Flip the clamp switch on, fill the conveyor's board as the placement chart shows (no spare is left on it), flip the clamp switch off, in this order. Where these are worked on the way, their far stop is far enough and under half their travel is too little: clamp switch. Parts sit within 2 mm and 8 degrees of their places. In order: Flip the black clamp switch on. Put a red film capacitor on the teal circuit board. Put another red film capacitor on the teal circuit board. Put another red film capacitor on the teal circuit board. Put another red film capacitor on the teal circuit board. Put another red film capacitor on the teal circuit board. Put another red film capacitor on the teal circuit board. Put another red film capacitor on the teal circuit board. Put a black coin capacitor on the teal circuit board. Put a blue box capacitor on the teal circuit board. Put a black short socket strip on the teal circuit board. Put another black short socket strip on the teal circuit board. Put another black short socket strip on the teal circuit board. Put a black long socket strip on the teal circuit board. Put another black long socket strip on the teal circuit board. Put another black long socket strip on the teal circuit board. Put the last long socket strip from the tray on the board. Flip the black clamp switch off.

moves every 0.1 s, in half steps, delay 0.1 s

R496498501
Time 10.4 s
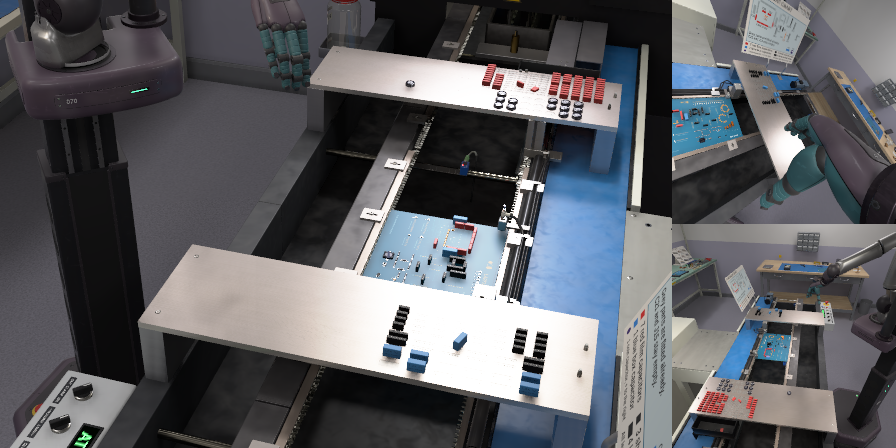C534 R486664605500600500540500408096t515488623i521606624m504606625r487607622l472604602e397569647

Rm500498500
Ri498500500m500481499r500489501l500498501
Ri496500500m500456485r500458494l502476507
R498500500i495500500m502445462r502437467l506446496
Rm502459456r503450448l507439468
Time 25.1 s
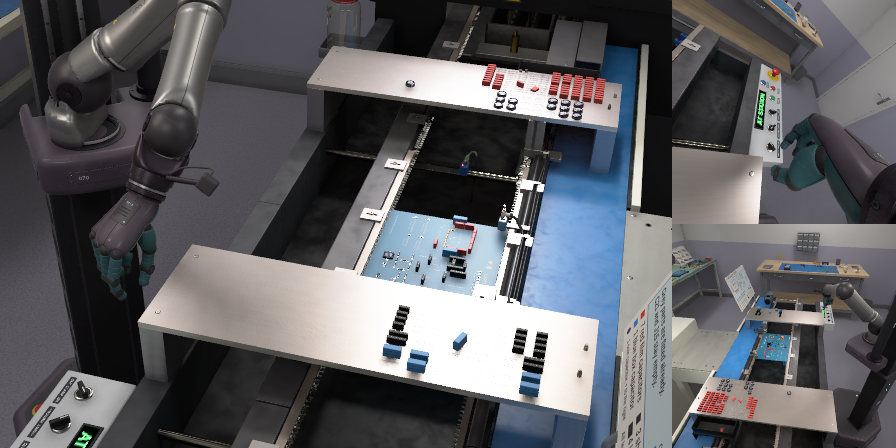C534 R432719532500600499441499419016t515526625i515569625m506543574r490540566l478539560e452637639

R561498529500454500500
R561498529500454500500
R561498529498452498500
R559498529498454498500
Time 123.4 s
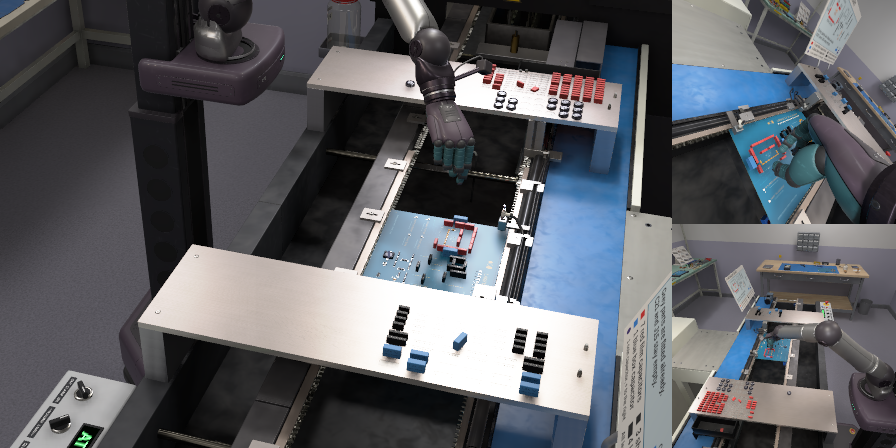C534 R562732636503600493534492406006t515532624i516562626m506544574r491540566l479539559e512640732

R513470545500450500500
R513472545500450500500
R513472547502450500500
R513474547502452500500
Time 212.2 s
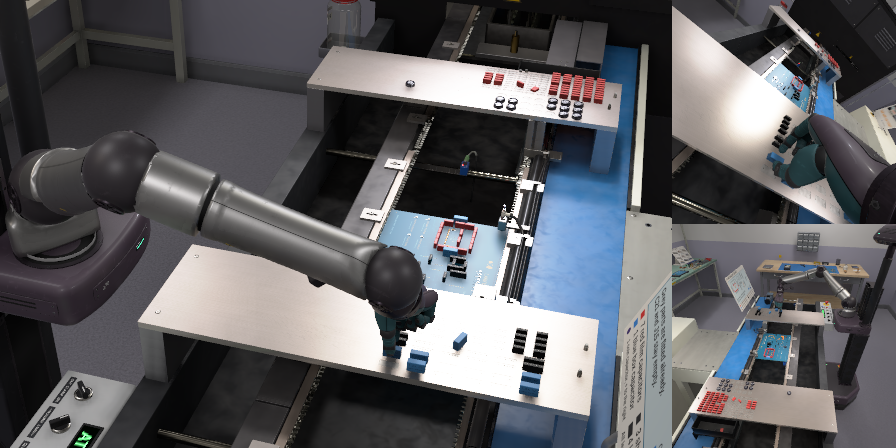C534 R527728512501600503527497596005t515532624i515562626m506544575r490540566l478539560e440652501

R498510502
R498504502
hold
hold
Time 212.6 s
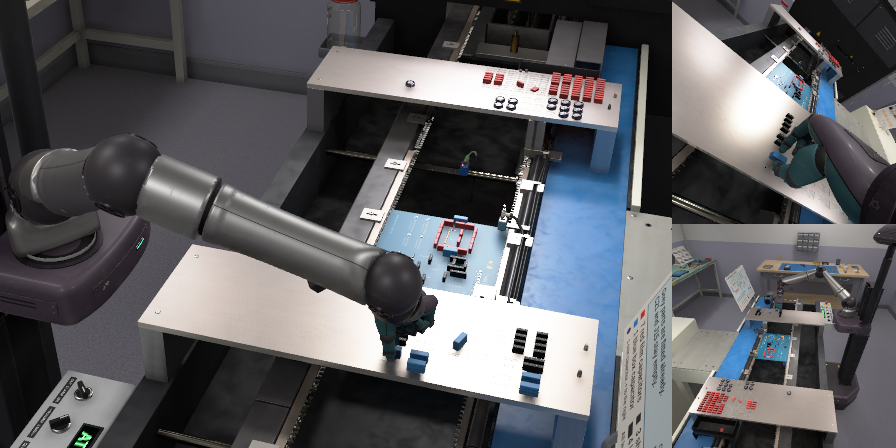C534 R527730512501600503527497596005t515532624i515562626m506544575r490540566l478539560e440652500

Rt500504500i501495500
hold
Ri501494500
Rt499503500i500494500
Rt500503499i500496498m500500499r500500499l500500499
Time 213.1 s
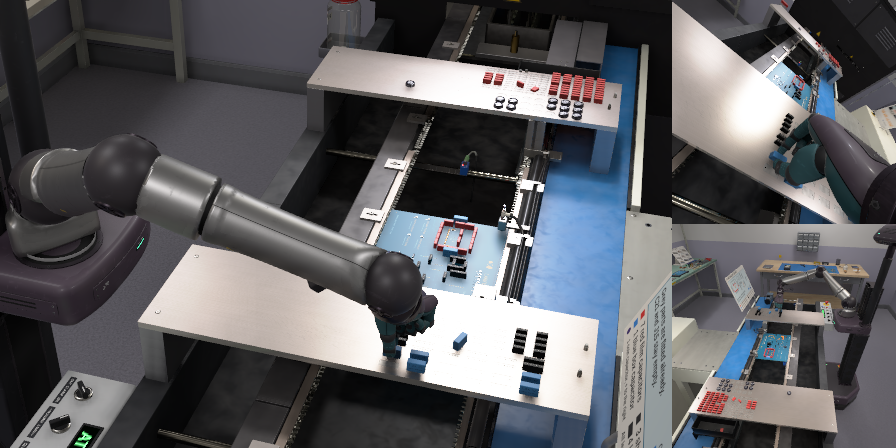C534 R527730512501600503527497596001t515535624i516557626m506544575r490540566l478539560e440652500

Rt501505498i501494497m500500497r500500497l501500497
Ri501495497
R498494500t501508498i501493498m500500497r500500497l501500497
R498486500m500500497r500500497l500500497
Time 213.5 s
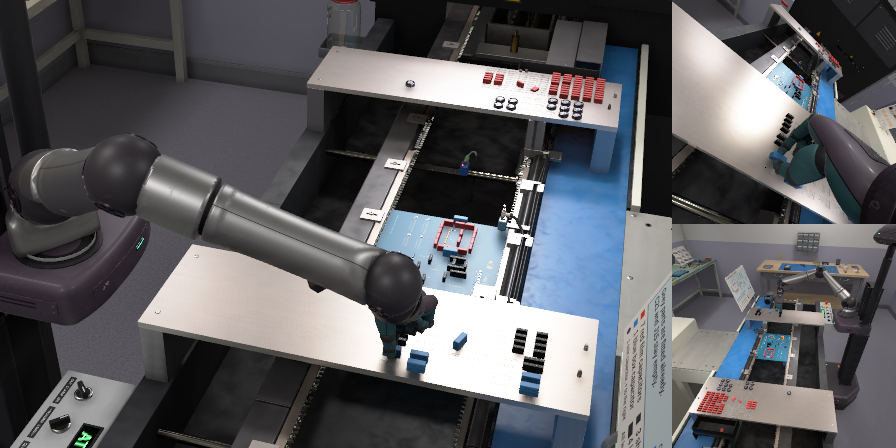C534 R527730512501600503527497596000t515535624i516556625m506544572r490540564l479539557e440652500

R498470502t500507499m500500497r500500497
R498456510
R497454533500508500500m500500497r500501498l500501499
R499462559500518500500
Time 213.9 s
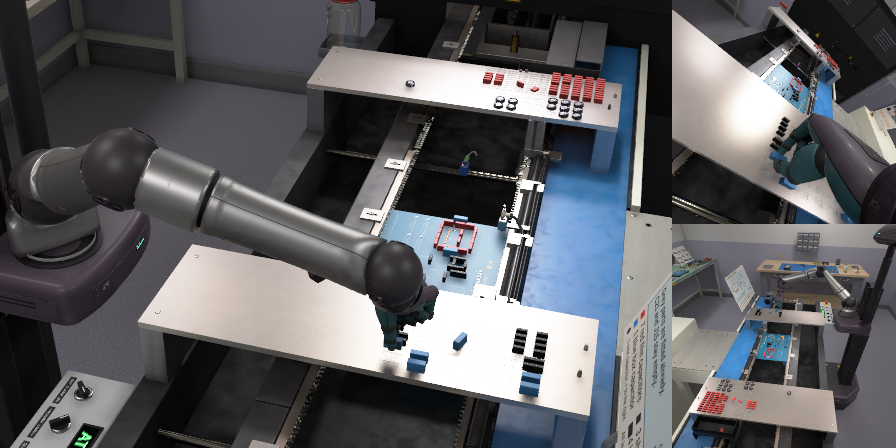C534 R527724512501600503527497596000t515536624i516556626m506544569r490540561l479539555e440650501

R499478573500530500500
R499488575500540500500
R499494573500544500500
R497496571502546498500
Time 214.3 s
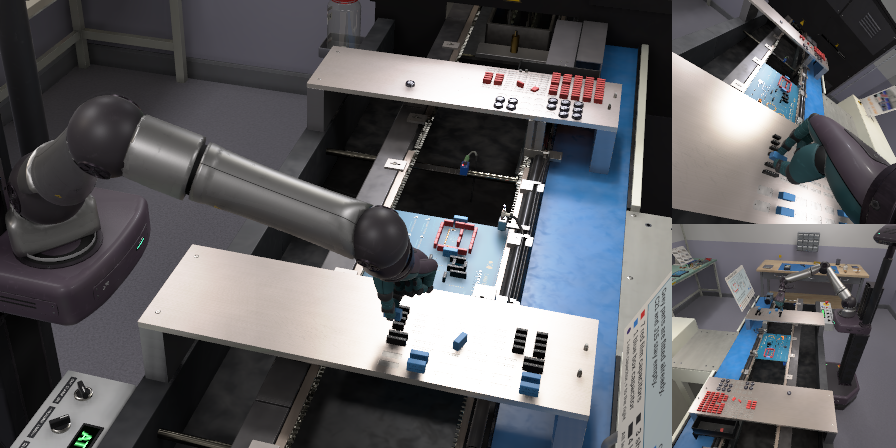C534 R527721524501600502544498590000t515536625i516556626m506544567r490541560l478540554e436642506

R499498573502546498500
R499500571500546498500
R499500571500546498500
R499498571500546498500
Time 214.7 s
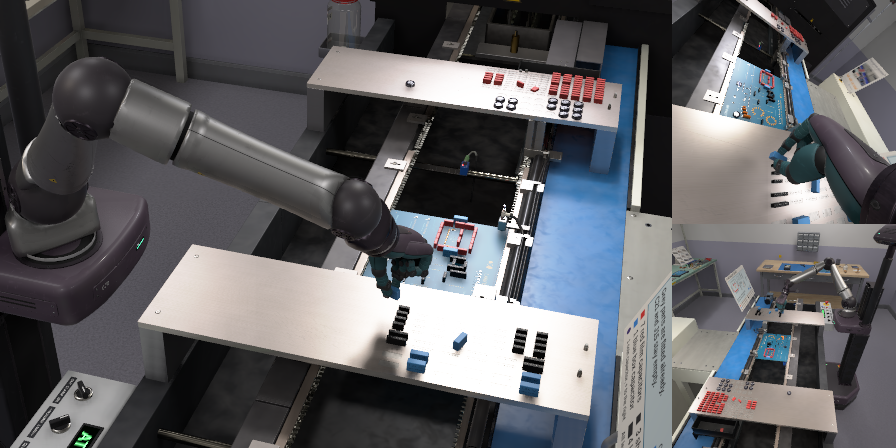C534 R527721537502600502567497574000t515536625i516556626m506544567r490541560l478540554e431632513

R497498571502546498500
R499498571502546500500
R499498571500546500500
R499500571500546500500
